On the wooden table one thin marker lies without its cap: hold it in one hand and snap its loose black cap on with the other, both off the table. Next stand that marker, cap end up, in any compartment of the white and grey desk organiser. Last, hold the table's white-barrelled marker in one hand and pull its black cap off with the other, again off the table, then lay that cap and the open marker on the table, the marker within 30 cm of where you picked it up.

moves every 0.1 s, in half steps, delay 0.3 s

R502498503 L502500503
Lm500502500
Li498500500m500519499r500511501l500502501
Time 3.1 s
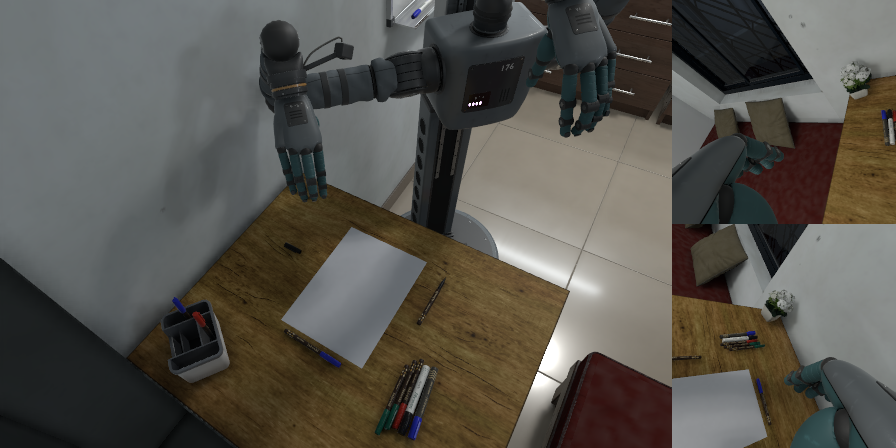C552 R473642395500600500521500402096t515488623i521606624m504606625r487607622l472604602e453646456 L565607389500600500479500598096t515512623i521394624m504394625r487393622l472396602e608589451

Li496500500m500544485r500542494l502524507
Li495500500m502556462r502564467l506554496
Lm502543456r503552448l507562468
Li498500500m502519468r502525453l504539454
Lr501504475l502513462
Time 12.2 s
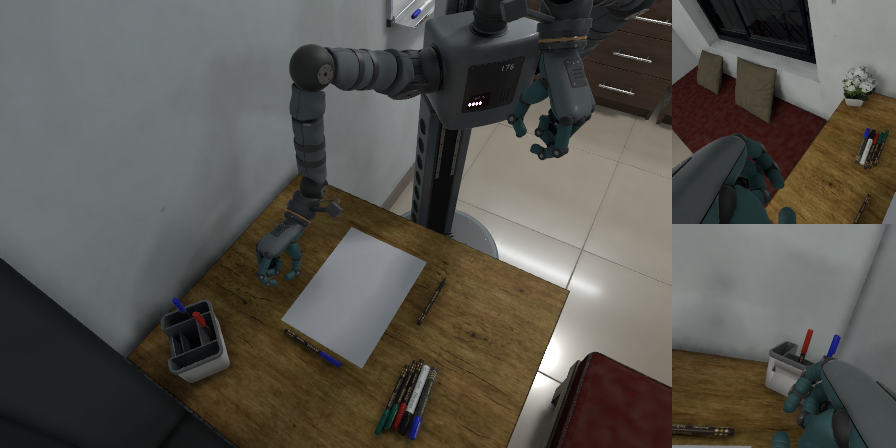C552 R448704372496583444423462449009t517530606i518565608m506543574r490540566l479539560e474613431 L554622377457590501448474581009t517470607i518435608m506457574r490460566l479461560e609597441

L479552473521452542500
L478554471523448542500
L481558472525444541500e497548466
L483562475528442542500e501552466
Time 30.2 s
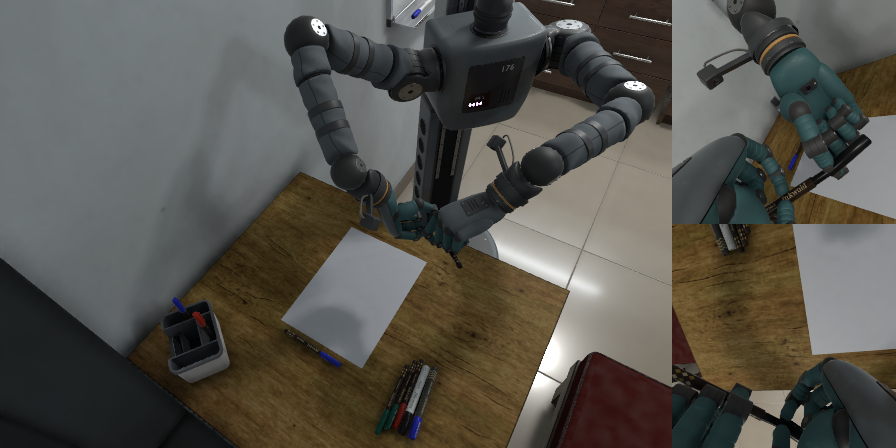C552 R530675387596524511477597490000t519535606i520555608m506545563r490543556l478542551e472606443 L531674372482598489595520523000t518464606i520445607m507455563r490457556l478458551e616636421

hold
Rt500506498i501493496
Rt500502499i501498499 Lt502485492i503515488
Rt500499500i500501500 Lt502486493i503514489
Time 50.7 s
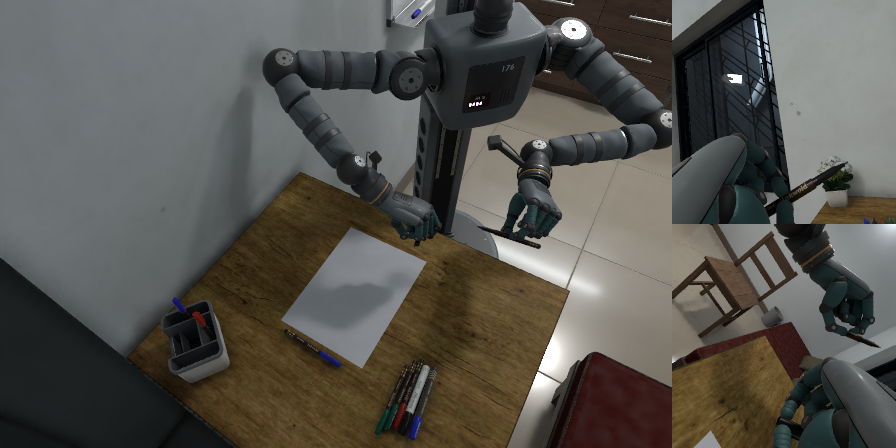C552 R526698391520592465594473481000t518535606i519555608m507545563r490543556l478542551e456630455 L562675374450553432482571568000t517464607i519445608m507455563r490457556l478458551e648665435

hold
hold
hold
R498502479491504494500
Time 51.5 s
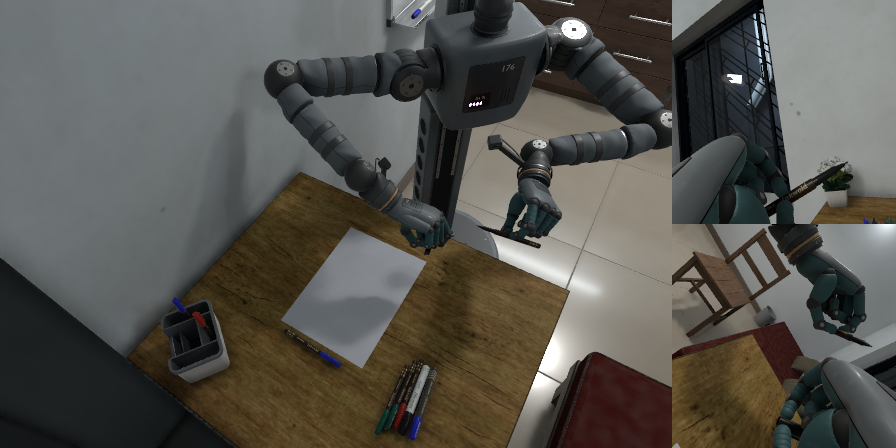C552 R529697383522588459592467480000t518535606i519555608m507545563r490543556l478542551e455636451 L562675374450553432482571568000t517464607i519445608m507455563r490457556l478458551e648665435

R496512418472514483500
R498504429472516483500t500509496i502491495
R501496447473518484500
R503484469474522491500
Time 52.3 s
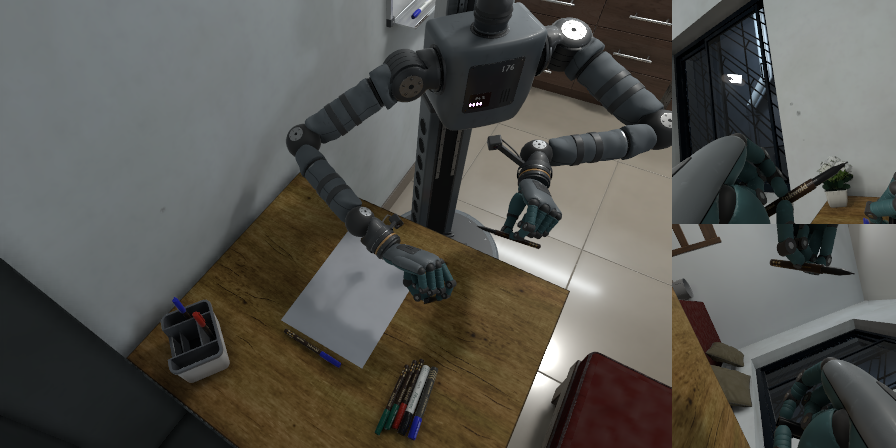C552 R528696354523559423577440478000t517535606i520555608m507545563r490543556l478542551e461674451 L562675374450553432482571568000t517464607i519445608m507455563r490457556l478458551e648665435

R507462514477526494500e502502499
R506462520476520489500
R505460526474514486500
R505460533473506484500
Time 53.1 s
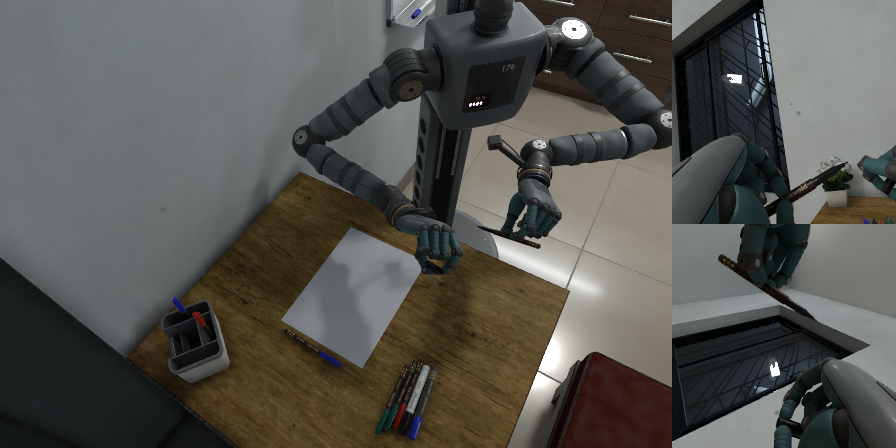C552 R529678362507523403558420485000t517535606i520555608m507545563r490543556l478542551e464683460 L562675374450553432482571568000t517464607i519445608m507455563r490457556l478458551e648665435

R509460542468492481500
R509462539469492482500
R507464536472492483500
R507470532476494485500
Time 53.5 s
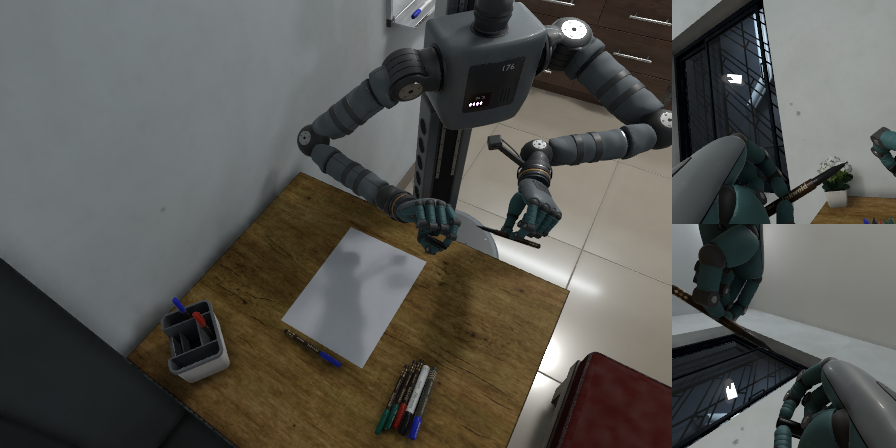C552 R531668371514498401546411508000t517535606i520555608m507545563r490543556l478542551e465684463 L562675374450553432482571568000t517464607i519445608m507455563r490457556l478458551e648665435

R505476526481496489500
R503486515489498495500
R503494505t502509495i501492495
hold
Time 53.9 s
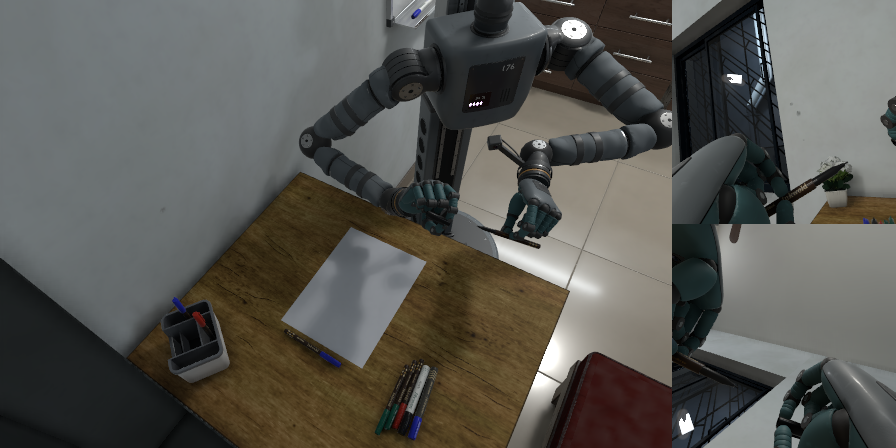C552 R532661378517477404534410527000t517535606i520555608m507545563r490543556l478542551e466686462 L562675374450553432482571568000t517464607i519445608m507455563r490457556l478458551e648665435

hold
L492496503t503483490i505518485
L485492503
R499498503500498500500 L479490504499502498500
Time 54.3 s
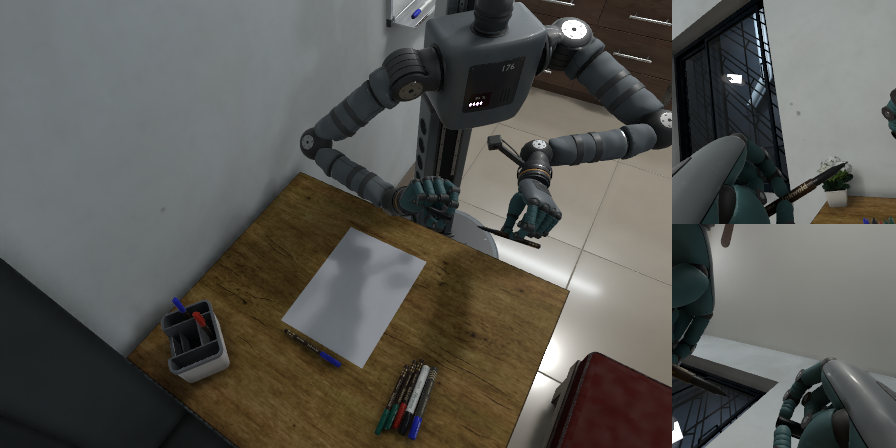C552 R532660378517477404534410528000t518535606i520555608m507545563r490543556l478542551e466686462 L562675374450553432482571568000t517464607i519445608m507455563r490457556l478458551e648665435

L474488505
R501500502501498502500 L473488503e476492482
R501500502501498502500 L473488503497502499500
L478490503
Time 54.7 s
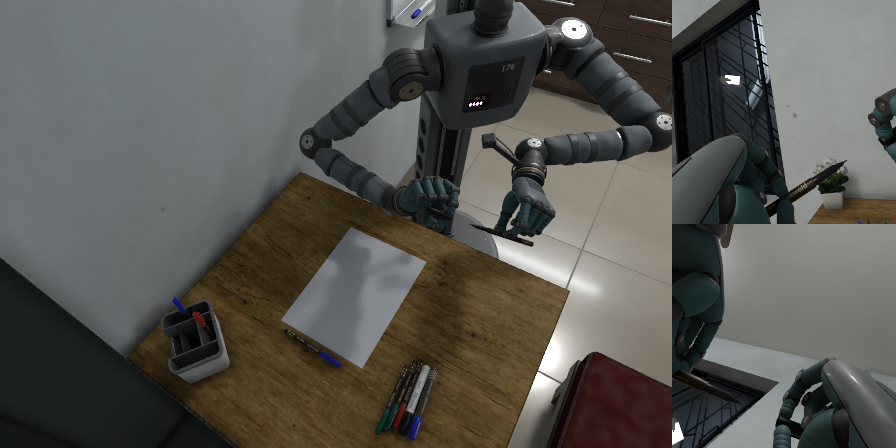C552 R532660378518477404534410528000t518535606i520555608m507545563r490543556l478542551e466686462 L557673375450554432483571568000t518464607i519445608m507455563r490457556l478458551e644665432

R502498503500498500500 L483492504
L491496504
hold
hold
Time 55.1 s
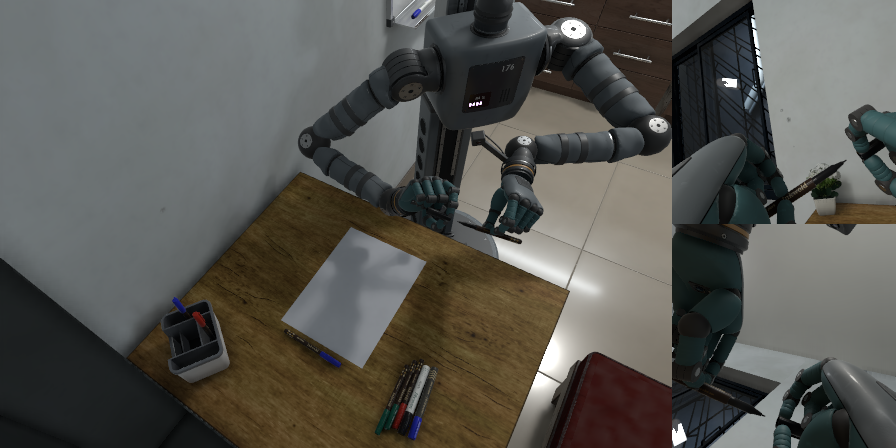C552 R532660378519478404534410528000t518535606i520555608m507545563r490543556l478542551e465685461 L552671375449553432484572568000t518464607i519445608m507455563r490457556l478458551e640664430

hold
L502498503500502500500
hold
R502500503501498502500 L501498504
L502500506499500498500
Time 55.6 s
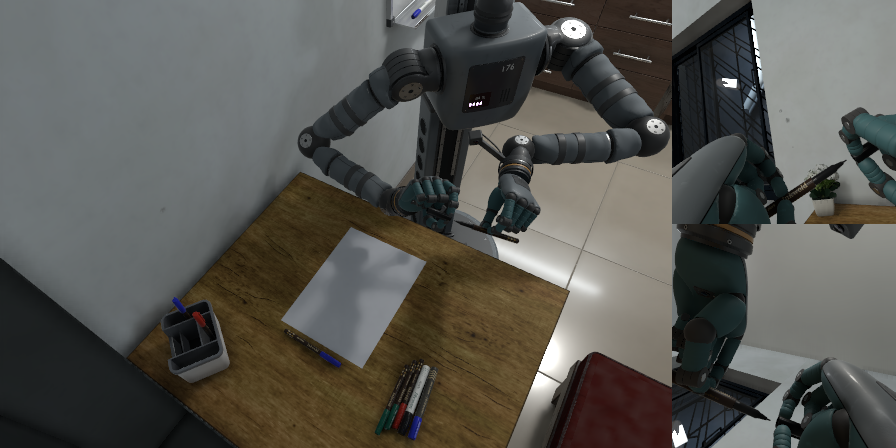C552 R532660378520478404534410528000t518535606i520555608m507545563r490543556l478542551e465685461 L552671375449553432485572568000t518464607i519445608m507455563r490457556l478458551e639664429

R504500502
R506500501 L501500504
R508502502 L501498504500502500500
R508502502
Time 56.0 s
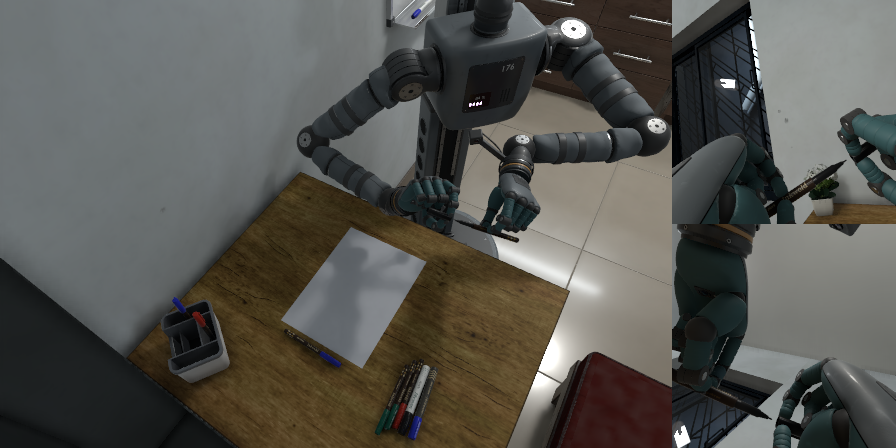C552 R533661378521479404534410527000t518535606i520555608m507545563r490543556l478542551e465684461 L552671375449553432485572568000t518464607i519445608m507455563r490457556l478458551e640664430

R511502502
R513504501t502510495i500492496
R514504500
R514504500 L501500502
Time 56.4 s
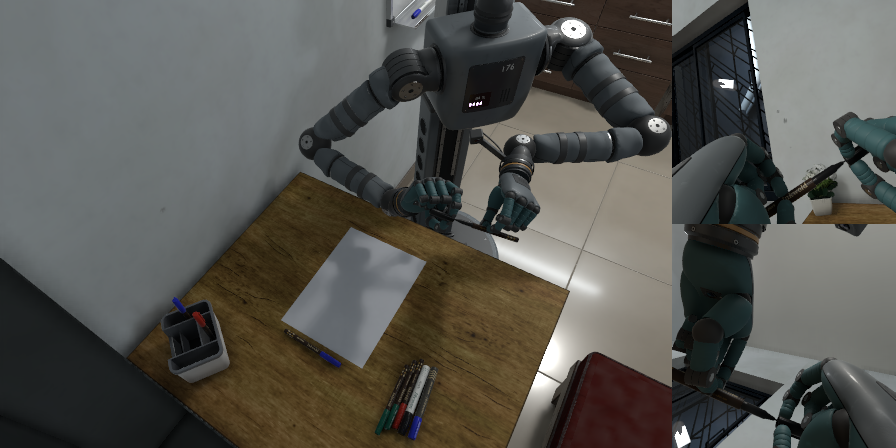C552 R535661378520479404534410527000t518535606i520555608m507545563r490543556l478542551e466686461 L551671376449553433486572568000t518464607i519445608m507455563r490457556l478458551e640664430

R513504501
R511504502
hold
hold
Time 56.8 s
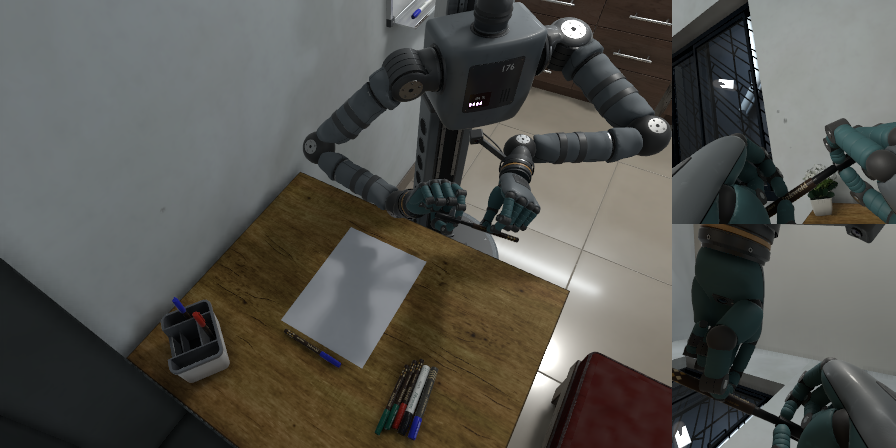C552 R537663377520479404535410527000t519535606i519555608m507545563r490543556l478542551e468689460 L551671375449553433486572568000t518464607i519445608m507455563r490457556l478458551e640664430

hold
R506500501t502514492i503488493r500500501
R511502502t502517489i503485490
R514504503t502518489
R516504502t502519489i504483489
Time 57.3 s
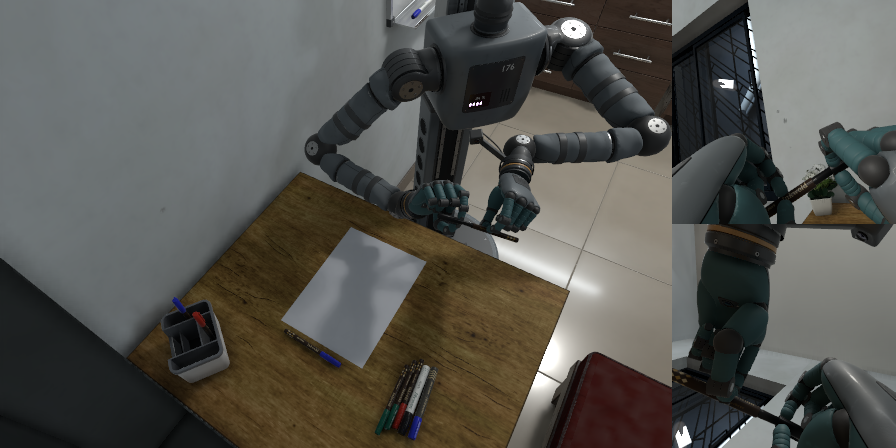C552 R538663377520479404535410527000t519535606i519555608m507545563r490543556l478542551e469690460 L551671375449553433486572568000t518464607i519445608m507455563r490457556l478458551e640664430

R514504500r500500499
R512504499
hold
hold
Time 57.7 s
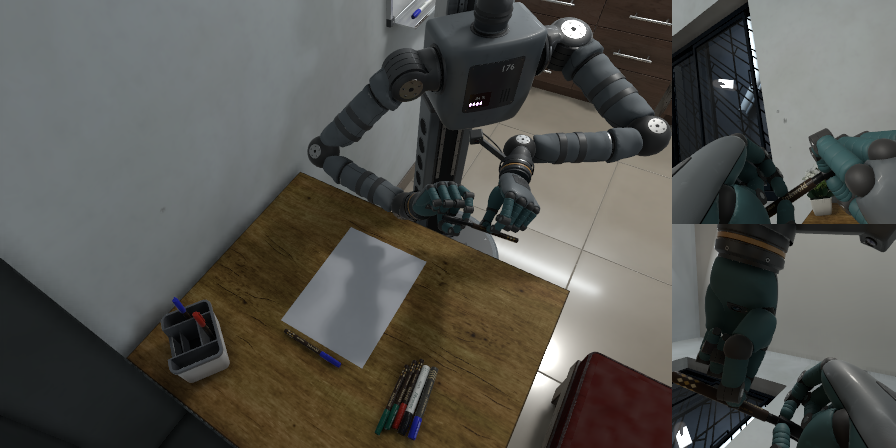C552 R541664377520479404534410528000t519536606i519555608m507545563r490543556l478542551e471692459 L551671375449553433486572568000t518464607i519445608m507455563r490457556l478458551e640664430

hold
R505500504
R507500503
R508502502
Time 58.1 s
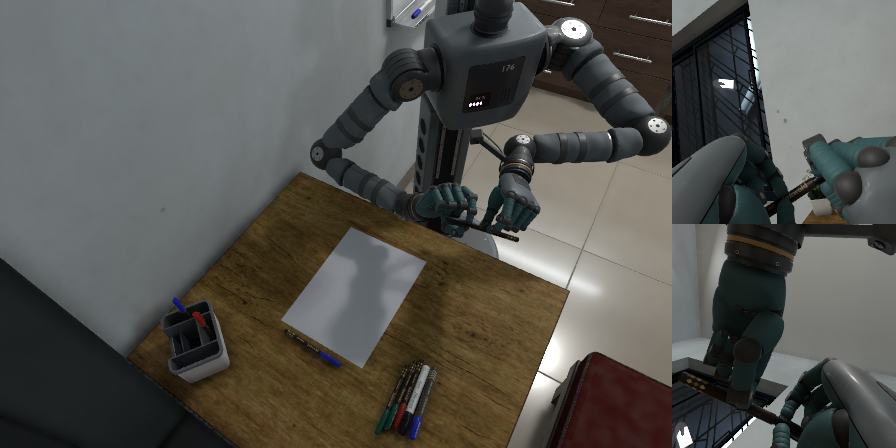C552 R542664377520479404535410527000t519536606i519555608m507545563r490543556l478542551e472692459 L551671375449553433486572568000t518464607i519445608m507455563r490457556l478458551e640664430

R508502502
R511502502
R511504502
R511504502
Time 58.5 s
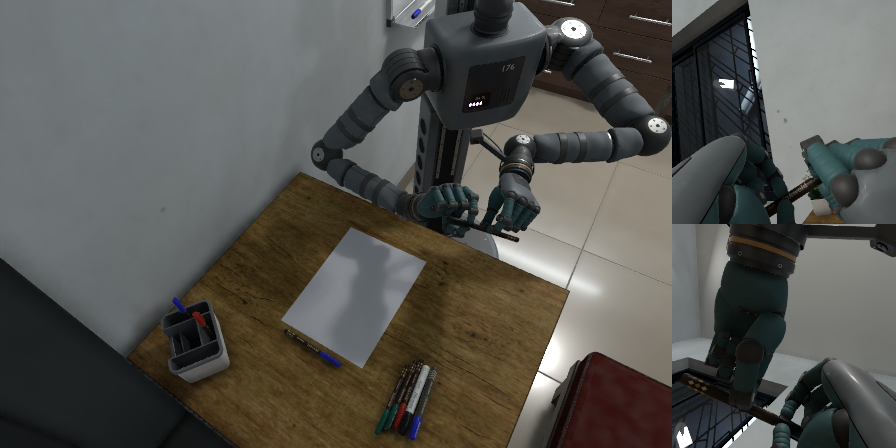C552 R543665376520478404535410528000t518536606i519555608m507545563r490543556l478542551e473693458 L552671375449553433486572568000t518464606i519445608m507455563r490457556l478458551e640664430

R511504502
hold
hold
R507502503
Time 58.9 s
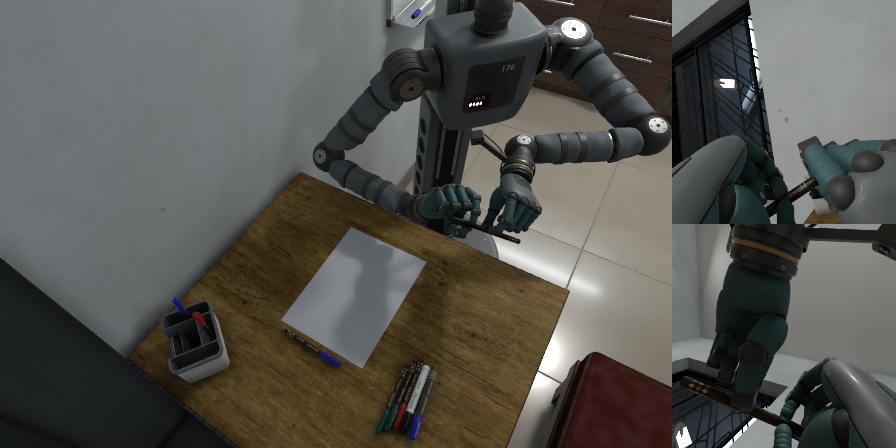C552 R544665376520478405535410528000t517536606i519555608m507545563r490543556l478542551e474694458 L552671375449554432486572568000t517464606i519445608m507455563r490457556l478458551e640664430

hold
hold
R511504502
R514506500
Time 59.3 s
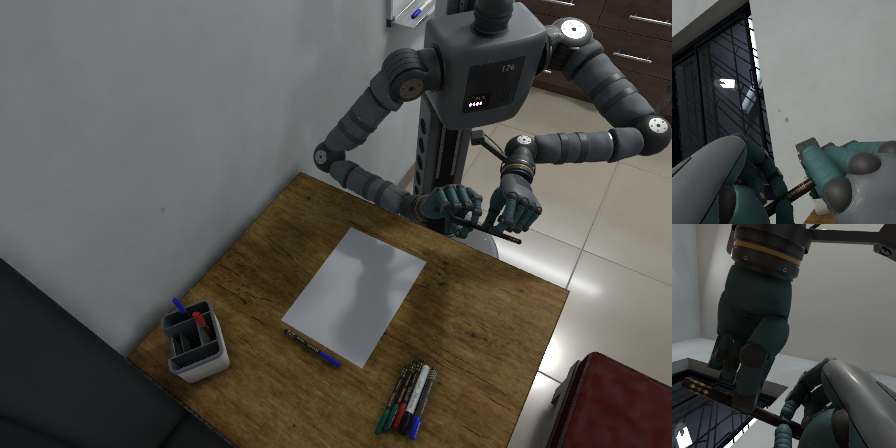C552 R544665376520478405535410528000t517536606i519555608m507545563r490543556l478542551e474694458 L552671375449553432486572568000t517464606i519445608m507455563r490457556l478458551e640664430

R513506501
hold
hold
hold
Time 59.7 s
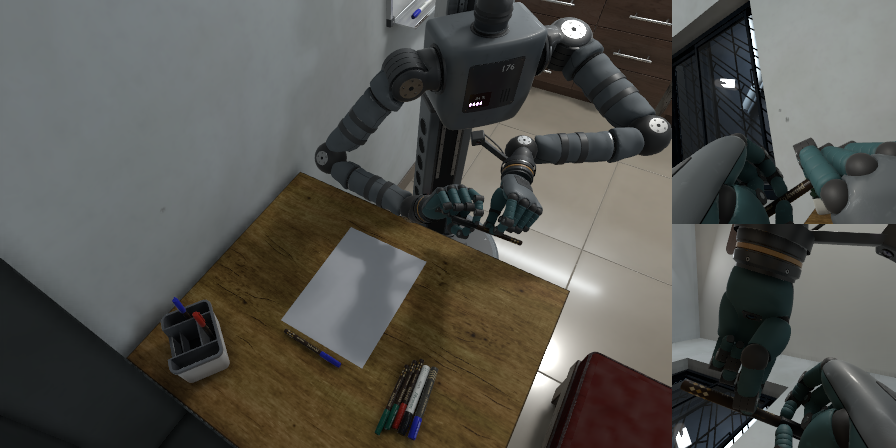C552 R545665376520478405534410528000t516536606i519555608m507545563r490543556l478542551e475695458 L553671375450554432486572568000t516464606i519445608m507455563r490457556l478458551e640664430

R513506501
R517508501 Lt504483492
hold
hold
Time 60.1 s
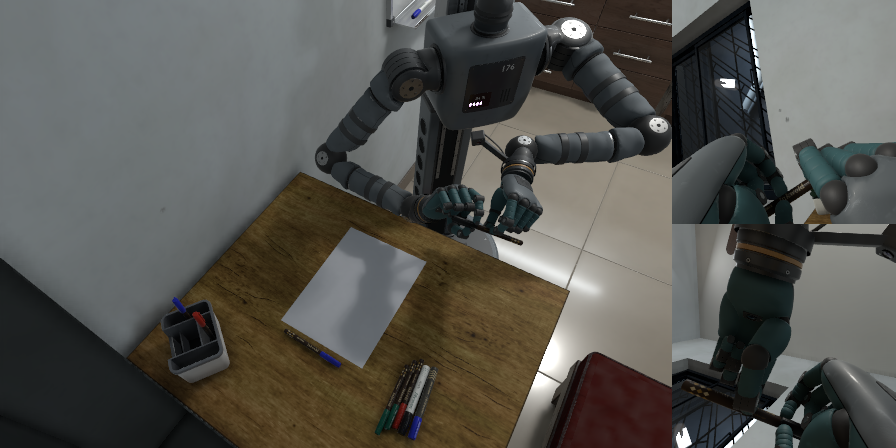C552 R546666376520478405534410528000t516536606i519555608m507545563r490543556l478542551e475695457 L553671375450554432485572568000t516464606i519445608m507455563r490457556l478458551e641664430

hold
R513506501
R517508501
hold
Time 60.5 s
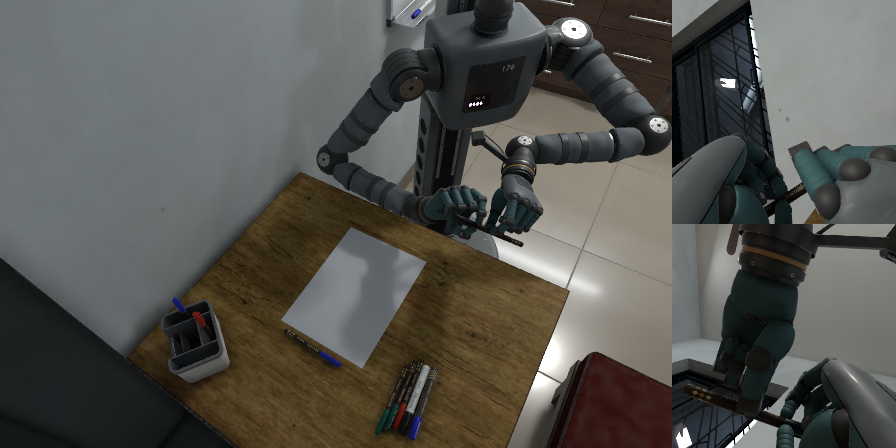C552 R546666376520478405534410528000t515536606i519555608m507545563r490543556l478542551e475696457 L553671375450554432485572568000t515464606i519445608m507455563r490457556l478458551e641664430

hold
hold
R504502502
R498500504
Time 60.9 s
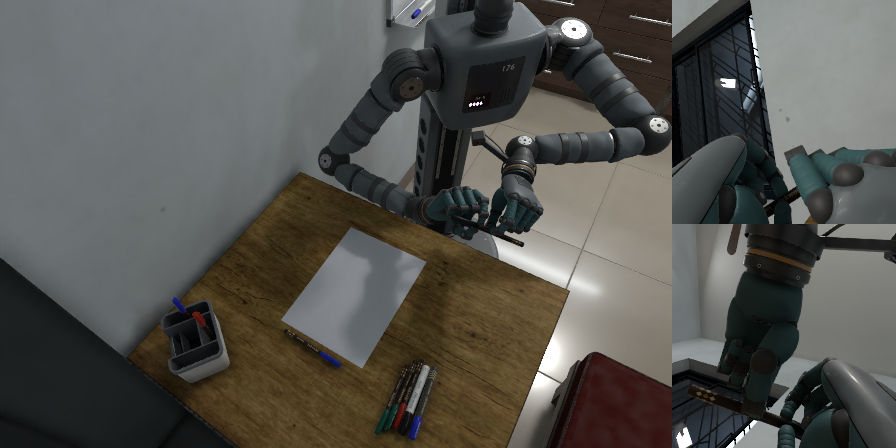C552 R547666376520478405534410528000t514537605i519555608m507545563r490543556l478542551e476697457 L553671375450554432485572568000t515464606i519445608m507455563r490457556l478458551e641664430

R495498503
R495496503
R495496503
R495498503 Lt506483491
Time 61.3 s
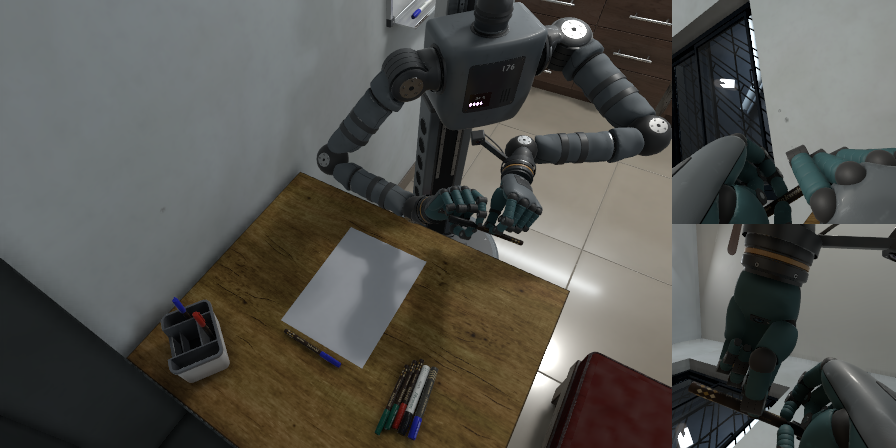C552 R546666376521479405535410528000t516536606i519554608m507545563r490543556l478542551e475695457 L552671375449553432486572568000t516464606i519445608m507455563r490457556l478458551e640664430

hold
hold
hold
Rt503509495i502491495
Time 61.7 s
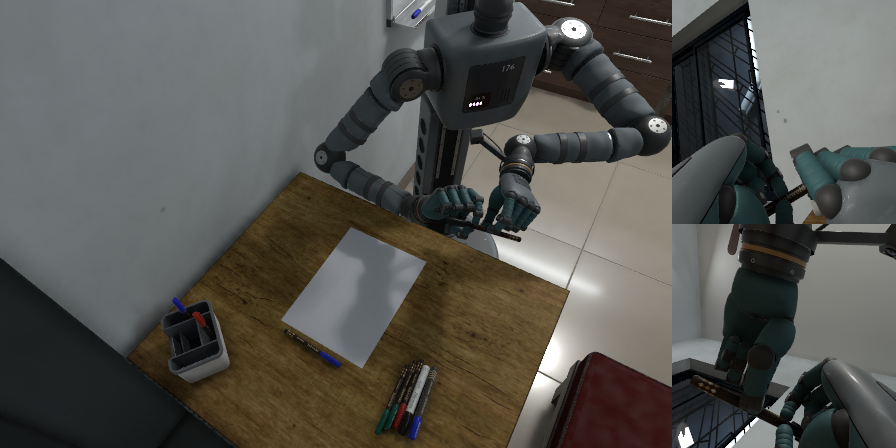C552 R545666376521479404535410528000t516536606i519554608m507545563r490543556l478542551e474694458 L551671376449553433486572568000t517464606i519445608m507455563r490457556l478458551e640664430

Rt500500499i500499500
Rt500499500i500501500
Rt500498500i499502500
Rt500498500i499502499
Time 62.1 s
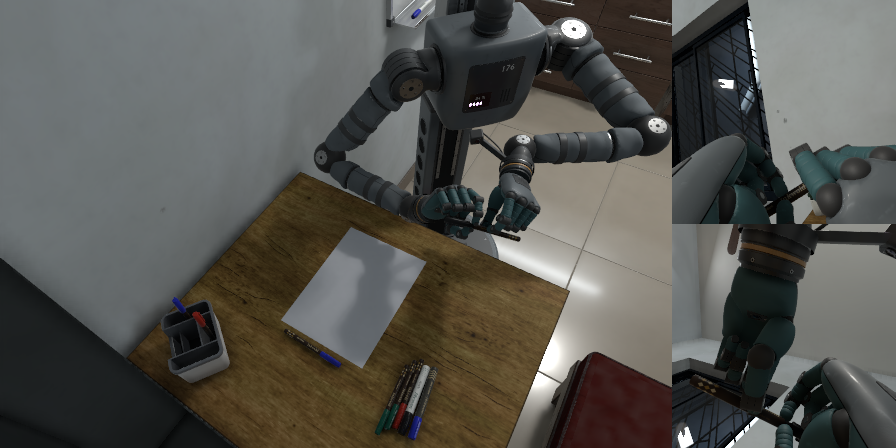C552 R545666376521479405535410528000t516536606i520554608m507545563r490543556l478542551e474694458 L551671375449553433486572568000t518464606i519446608m507455563r490457556l478458551e640664430

Rt500497501i499502499
Rt500491500i498510499m500499504r500498504l500499503
Rt501491501i499513499m500499506r500499503
Rt501494501i499510500r500498507l501498506
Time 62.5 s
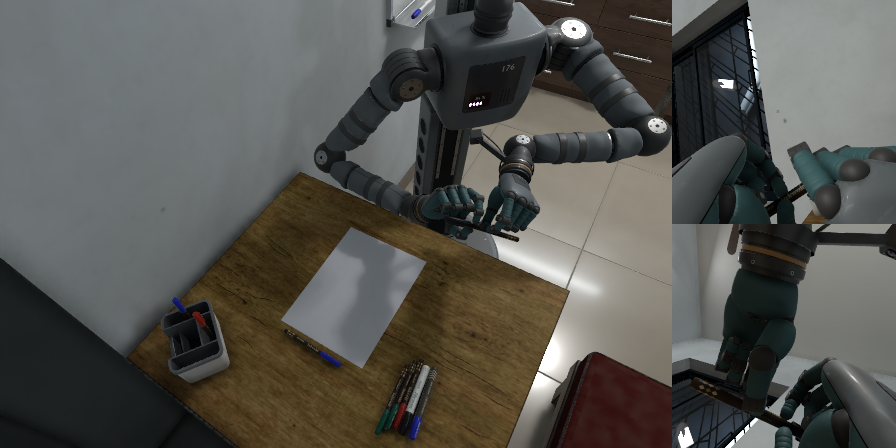C552 R545666376521479404535410527003t516533606i518557608m507545563r490543556l478542551e474695458 L551671376449553433486572568000t518464606i519446608m507455563r490457556l478458551e640664430

Rt501498500i500504500m499500506
Rm499500505r500500504l500500503
Rm500500505r500500502l500500502
Rr500500502l500500502
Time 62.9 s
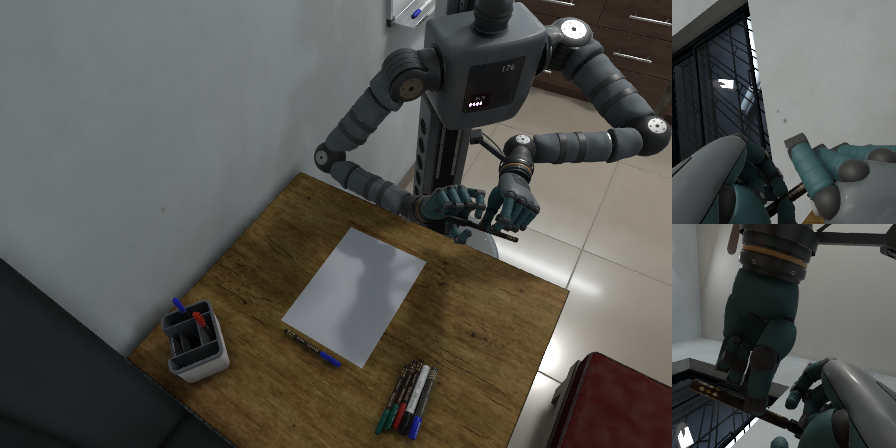C552 R545666376521479404535410527016t517525607i517569608m506544570r490541563l479539557e474695458 L551671376449553433486572568000t519464606i519446608m507455563r490457556l478458551e640664430

hold
Rr500500502
Rr500499501
R499498503 L502498503503500501500
R498496504497498499500 L502498503509502499500
R496496505493498500500 L499496503514504500500
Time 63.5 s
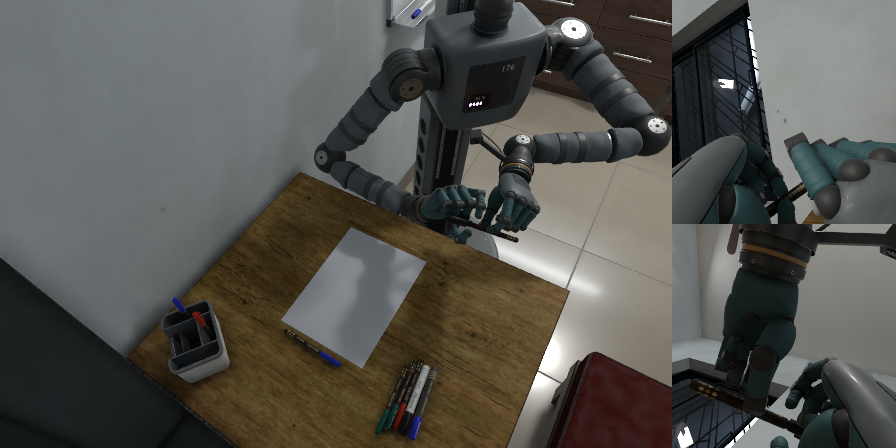C552 R545666376521479404535410527016t517525606i517569608m507544574r490541566l478539559e474695458 L551671375449553433486572568000t519464606i519446608m507455563r490457556l478458551e640664430

R494496506491498501500 L498494504521506498500e507470496
R493494507489498502500 L499494506528508498500
R493494507488498501500 L500494507531508499500
R493494507488498501500 L499496506532508498500
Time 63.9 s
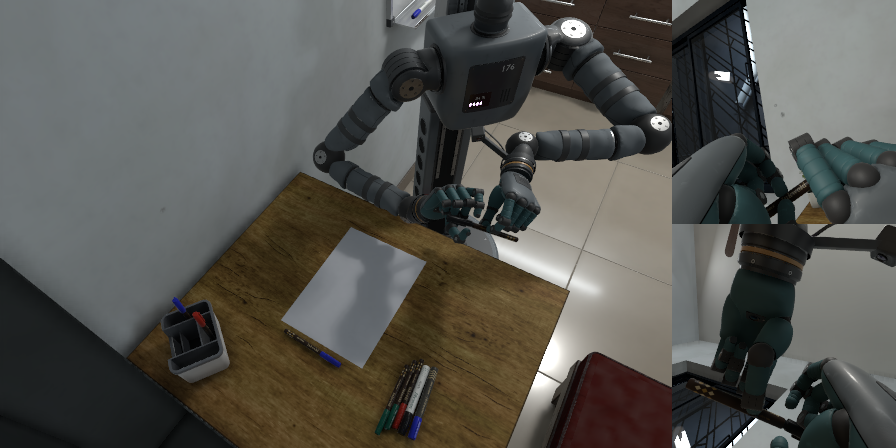C552 R544665377521475405534411531016t517525606i517569608m507544574r490540566l478539559e473693457 L551671376448559438488566574000t519464606i519446608m507455563r490457556l478458551e641660429

R491494508487498502500 L499494506532510498500
R491494508487496502500 L497494507532510498500e506454498
R491492508489496502500 L499496506532510498500t502483492
R490492507489496502500 L499496506533510499500
